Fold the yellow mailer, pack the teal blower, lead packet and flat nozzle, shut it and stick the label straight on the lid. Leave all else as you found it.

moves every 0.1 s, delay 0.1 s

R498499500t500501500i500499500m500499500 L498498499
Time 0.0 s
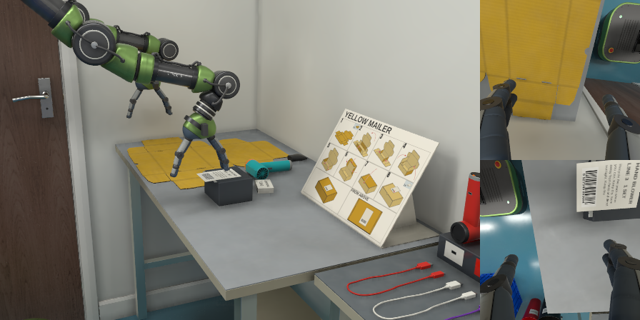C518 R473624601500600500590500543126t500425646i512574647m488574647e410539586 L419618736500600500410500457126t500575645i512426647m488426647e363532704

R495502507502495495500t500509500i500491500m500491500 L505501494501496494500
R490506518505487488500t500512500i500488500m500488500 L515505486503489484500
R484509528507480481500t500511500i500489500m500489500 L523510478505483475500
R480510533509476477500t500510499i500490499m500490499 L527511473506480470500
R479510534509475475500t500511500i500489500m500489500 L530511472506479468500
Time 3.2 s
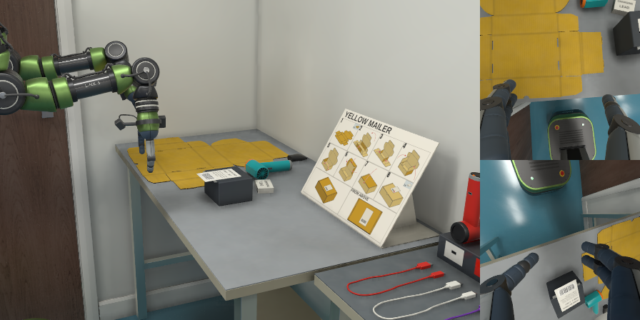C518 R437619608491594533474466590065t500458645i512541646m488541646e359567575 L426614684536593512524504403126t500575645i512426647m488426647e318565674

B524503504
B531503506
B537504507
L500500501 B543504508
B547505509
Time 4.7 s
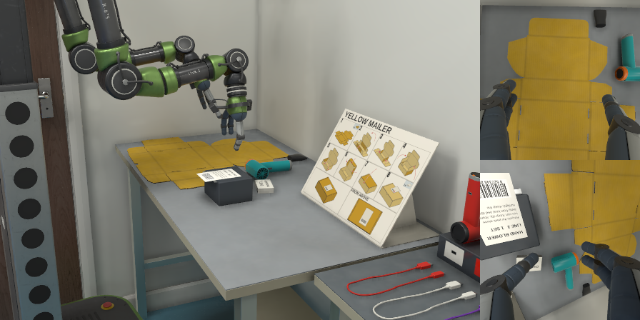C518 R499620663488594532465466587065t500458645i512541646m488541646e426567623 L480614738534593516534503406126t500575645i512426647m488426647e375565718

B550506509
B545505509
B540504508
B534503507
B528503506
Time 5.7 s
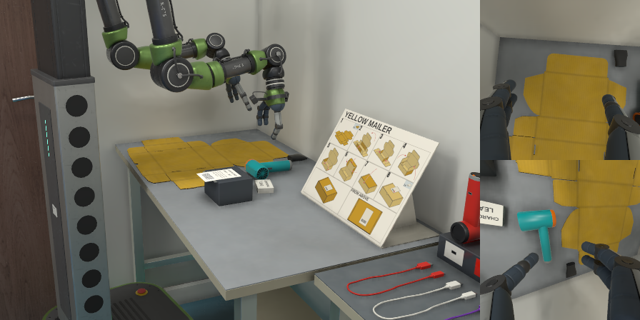C518 R525620690486594531461466586065t500458645i512541646m488541646e450567644 L502614763533593517538503408126t500575645i512426647m488426647e396565737

hold
hold
hold
hold
R499502500 L499502500
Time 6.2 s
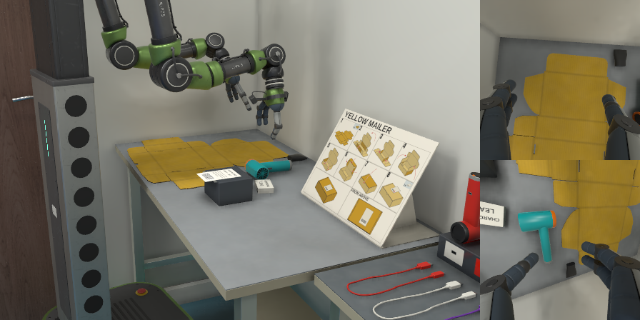C518 R524620689486594531461466586065t500458645i512541646m488541646e450567644 L502614763533593517538503407126t500575645i512426647m488426647e397565737

R498508499e500509500 L498508499e500509500
R498517499e500518500 L498517499e500518500
R498526499e501525501 L498527499e501525500
R499530500e501526501 L499530500e501526501
R500529500e501526501 L500529500e501526501
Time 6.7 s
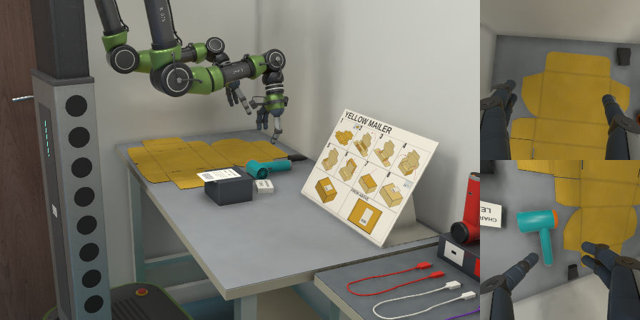C518 R524626689486594531461466586065t500458645i512541646m488541646e450573644 L502621762533593517538504407126t500575645i512426647m488426647e396572737

R500527500e501526501 L500527500e501526501
R499524500e501526501 L499524500e501526501
R499519499e501526501 L499519499e501526501
hold
hold
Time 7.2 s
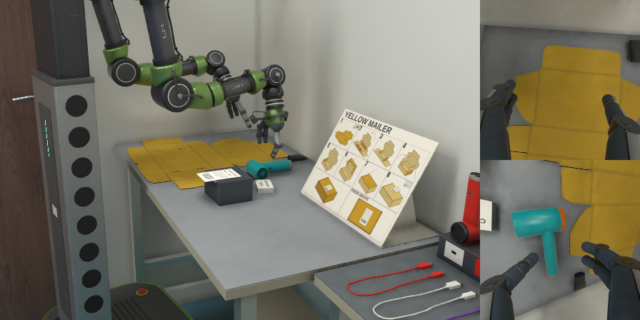C518 R524637689486594531461466586065t500458645i512541646m488541646e450584644 L502632763533593517538503408126t500575645i512426647m488426647e396583737

L499499500
R499500500
hold
hold
R499512500t500505500i500495500m500495500
R499524500
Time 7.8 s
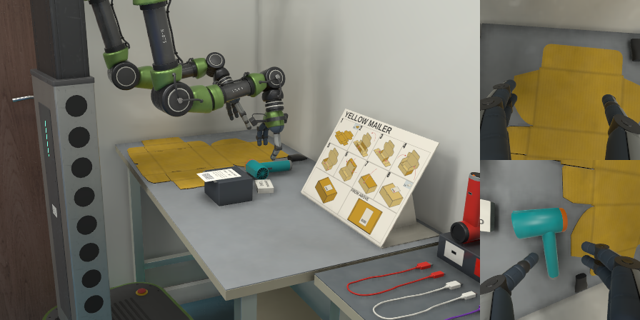C518 R524638689486594531461466586064t500459645i512540646m488540646e450584644 L502632763533593517538503408126t500575645i512426647m488426647e396583737

R498534499t500505500i500495500m500495500
R498536499t500505500i500495500m500495500
R498531499500501500500t500505500i500495500m500495500
R499525500t500505500i500495500m500495500
R499514500t500504500i500495500m500495500
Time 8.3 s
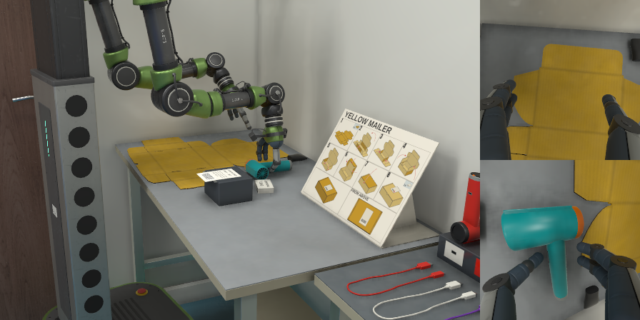C518 R524652689486594531462466586048t500467645i512532646m488532646e451584644 L502632763533593517538503408126t500575645i512426647m488426647e396583737

Rt500504500i500495500m500495500
R499502500t500504501i500495500m500495500
Ri500495500m500495500
Rt500504500i500495500m500495500
Rt500505500i500495500m500495500
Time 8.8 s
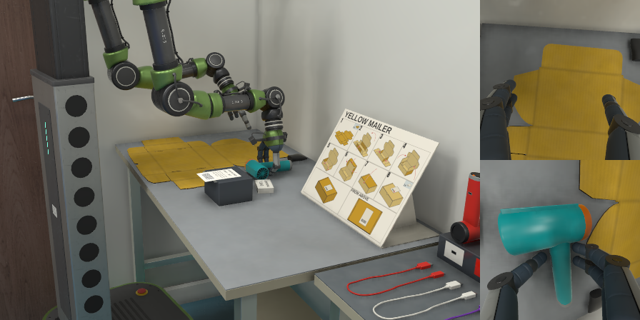C518 R524653689487594531462466586036t500472645i512525646m488525646e451584644 L502632762533593517538504407126t500575645i512426647m488426647e396583737

Ri500495500m500495500
Rt500504500i500495500m500495500
Rt500504500i500495500m500495500
Rt500504500i500495500m500495500
Rt500499500i500499500m500499500
Rt500510496i500492497m500492497
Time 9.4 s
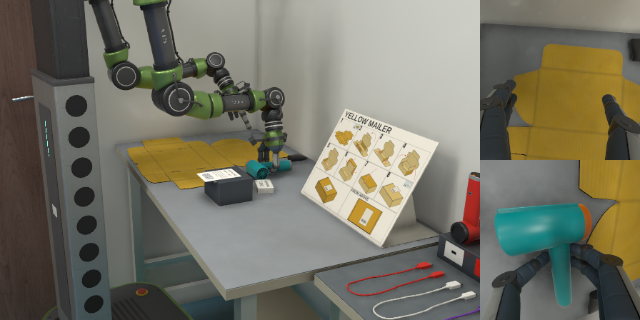C518 R524654689486594531462466586025t500477645i512519647m488519647e451584644 L502632763533593517538503408126t500575645i512426647m488426647e396583737

Rt500521491i500484493m500484493
R499497500t500528487i500478491m500478491
R499487500i500479491m500479491
R499475500
R499466500
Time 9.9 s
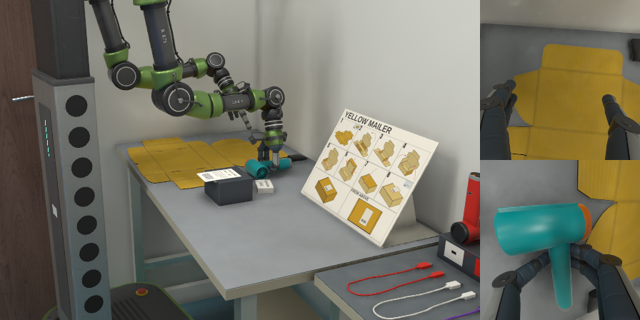C518 R524651689486594531462466586021t500479644i512517646m488517646e450584644 L502632763533593517538503408126t500575645i512426647m488426647e396583737

R499463500
R499473499
hold
hold
R500498500
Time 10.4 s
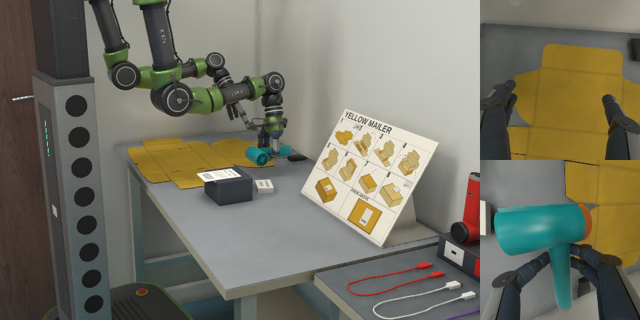C518 R524641689486594531462466586021t500479644i512517646m488517646e450585643 L502632763533593517538503407126t500575645i512426647m488426647e396583737

hold
R500497497500501500500
R505492480500508498500
R511485461501516497500
R516480446502522495500
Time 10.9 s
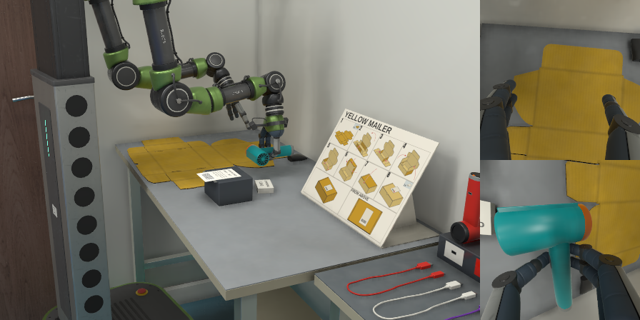C518 R526639684490594533468466588021t500479644i512517646m488517646e449585642 L502632763533593517538503407126t500575645i512426647m488426647e396583737

R518478441502524495500
R518478440502524495500
R517479441501525495500
R515480440501525495500
R511483439501526496500
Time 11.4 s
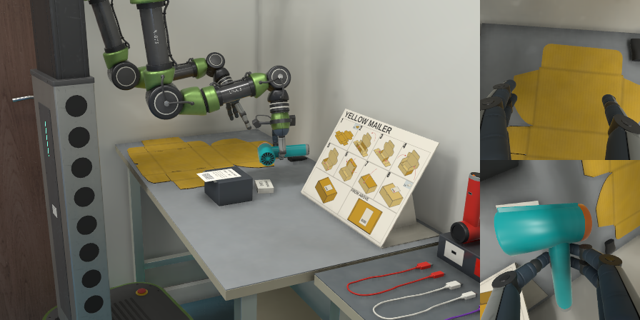C518 R534631659510593536499464593021t500479644i512517646m488517646e445585638 L502632762533593517538503407126t500575645i512426647m488426647e396583737

R506486437501527497500
R499490436501528498500
R491496437501529499500
R485501438501529500500
R477508441501529502500
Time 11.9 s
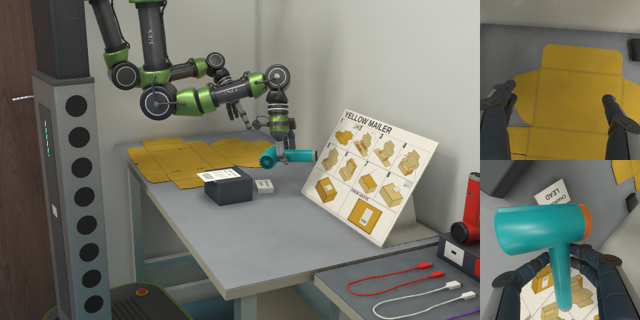C518 R534627632527591531535461585021t500479644i512517646m488517646e441585637 L502632762533593517538503407126t500575645i512426647m488426647e396583737

R472511443501528503500
R466516447502527504500
R463518450502526505500
R461520452502525505500
R461521453501524505500
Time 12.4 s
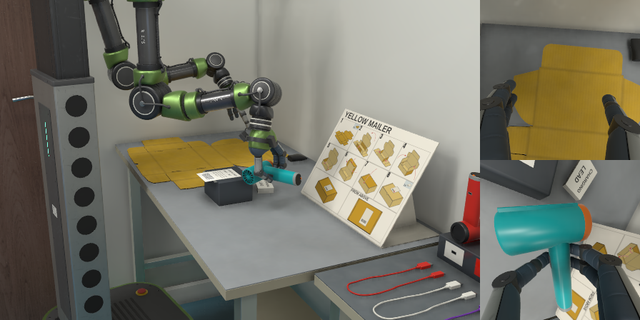C518 R521634608532592522567462563021t500479644i512517646m488517646e435585639 L502632762533593517538503407126t500575645i512426647m488426647e396583737

R461522453501524505500
R463524456501522506500
R472529467501517505500
R482534480501511503500
R491533491
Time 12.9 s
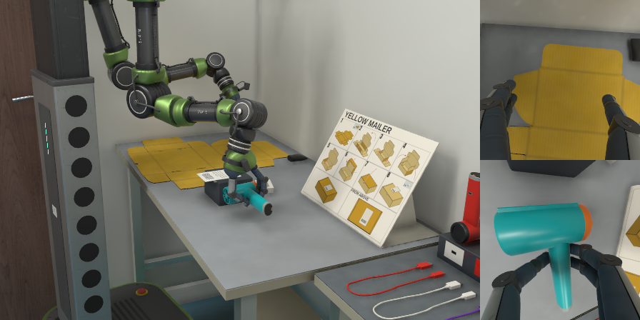C518 R508646592531594515585465540021t500479644i512517646m488517646e435585640 L502632762533593517538503407126t500575645i512426647m488426647e397583737

R496527497
R498515499
R499506500
hold
hold
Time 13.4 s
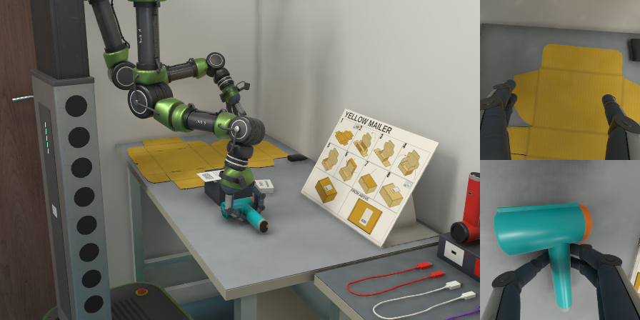C518 R507654591531594514586466539021t500479644i512517646m488517646e435585640 L502632762533593517538504408126t500575645i512426647m488426647e397583737

R499499500t500520492i500484494m500484494
Rt500507498i500494498m500494498
Rt500499500i500501500m500501500
Rt500498500i500502500m500502500
Rt500497500i500503500m500503500
Rt500497500i500504500m500504500
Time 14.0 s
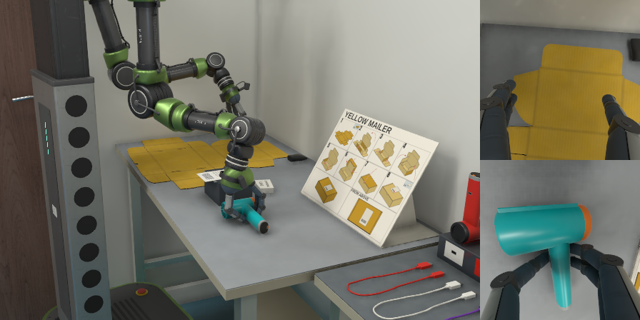C518 R507654591531594514586466539027t500476644i512520646m488520646e435585640 L502632762533593517538504408126t500575645i512426647m488426647e397583737

Rt500487500i500514500m500514500
Rt500479501i500522500m500522500
Rt500480501i500520500m500520500
Rt500480501i500513500m500513500
Rt500481500
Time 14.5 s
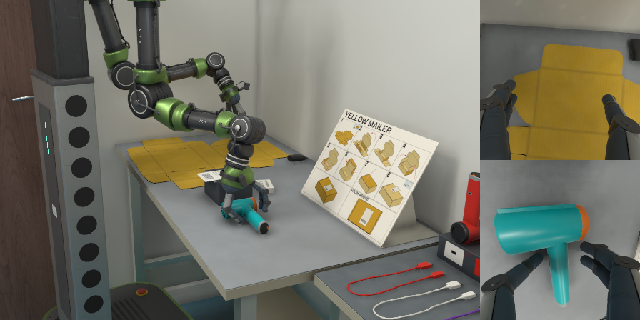C518 R508653591531594514586466539061t500464645i512542647m488542646e435585640 L502632763533593517538503408126t500575645i512426647m488426647e396583737

R497503500t500480500m500503500
Rt500479500
Rt500479500i500501500
Rt500478499
Rt500477499
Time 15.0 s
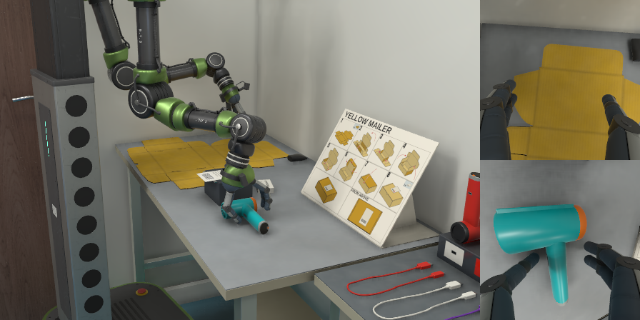C518 R508652591531594514586466539070t500458645i512545647m488545646e435585640 L502632763533593517538503408126t500575645i512426647m488426647e396583737

Rt500476498
Rt500476498
Rt500476498
Rt500476497
Rt500476497
Rt500476497
R496504500t500477497
R496494500t500477497
R496481501
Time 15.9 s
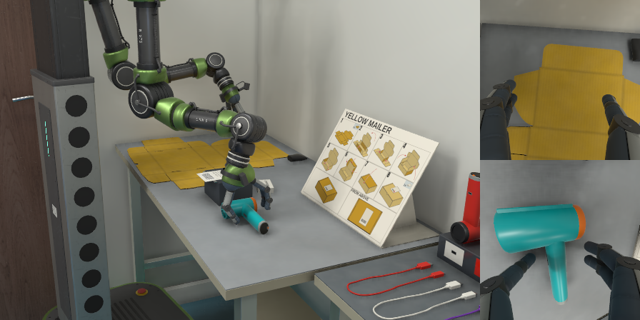C518 R508652591531594513586467539078t500450645i512545647m488545646e435585640 L502632763533593517538503407126t500575645i512426647m488426647e396583737

R500465505500498499500t500486498
R505454513499495499500t500511502
R512463530497490499500t500520503
R519478546496485499500t500519502
R524491556495481499500
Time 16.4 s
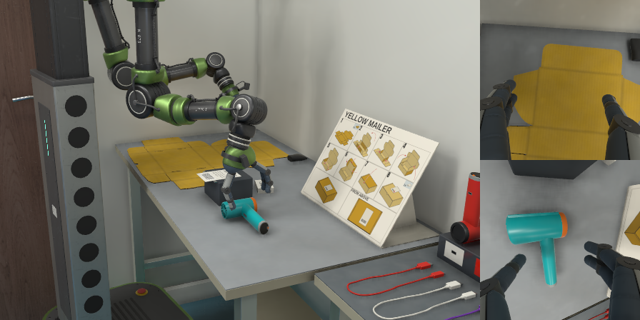C518 R510638597530594514583467545081t500447645i512545647m488545646e432585641 L502632762533593517538504407126t500575645i512426647m488426647e397583737

R526496560495479499500
R526498560495479499500t500502500
R526498560495479499500
R525498561495479499500
R525498561495479499500
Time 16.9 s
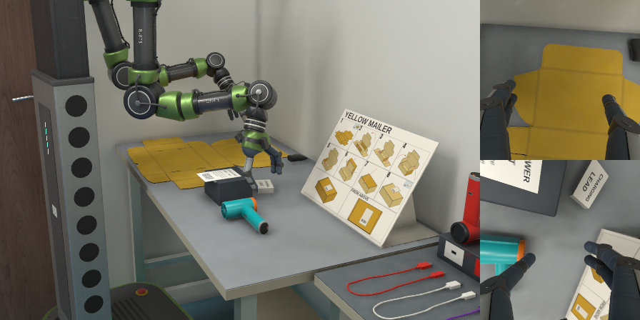C518 R521636622526595514565472570074t500454645i512545647m488545646e433585638 L502632762533593517538504408126t500575645i512426647m488426647e397583737

R524498562496479499500
R524498561496479499500
R522498562495479499500
R521497562495480499500
R520497563495480499500
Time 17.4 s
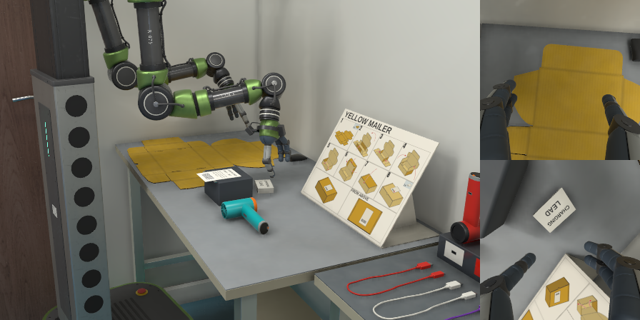C518 R531636648523596514540478589074t500454645i512545647m488545646e443585638 L502632763533593517538504408126t500575645i512426647m488426647e396583737

R519497563495480499500
R518497563495479499500
R517497563495479499500
R516497564495479499500
R514497564495479499500
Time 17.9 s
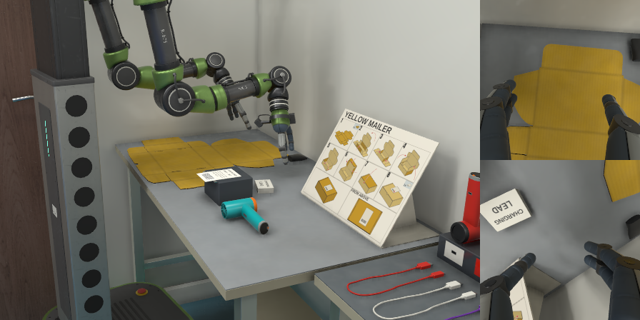C518 R540635675520597512511485598074t500454645i512545647m488545646e456583647 L502632763533593517538504408126t500575645i512426647m488426647e396583737

R513497564495479499500
R513497564495479500500
R513497564495480500500
R513497564495480499500
R512498564495480499500
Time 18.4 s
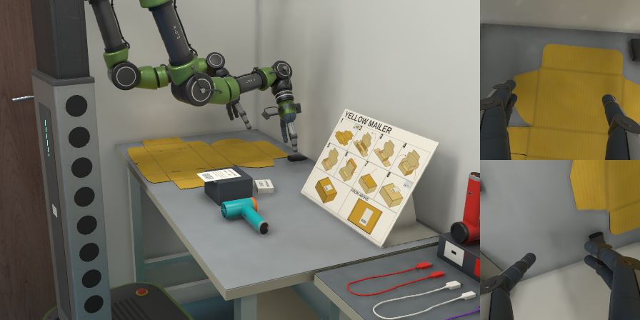C518 R546634703517598509481494598074t500454645i512545647m488545646e468577662 L502632763533593517538504408126t500575645i512426647m488426647e396583737

R511501561495480499500
R509512548496484499500
R505523532498489499500
R502522515
R500513506
